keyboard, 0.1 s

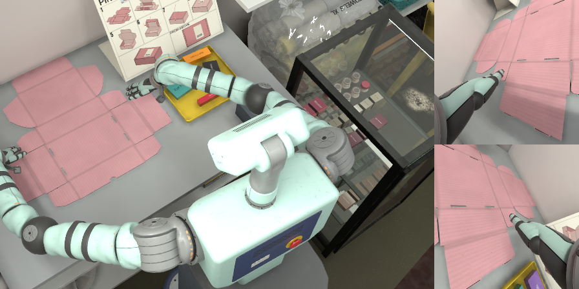R -118 1442 954, 17 98 -8, -90 19 40, 23, tips 46 87 62, 23 118 85, 3 129 86. L -511 1436 674, 2 96 -26, 4 -26 -96, 25, tips 47 -87 63, 22 -120 82, 3 -129 86. Base. Camera 2340, 6 87 48, 100 -7 0

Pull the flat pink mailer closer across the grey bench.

R> f7 L> f7
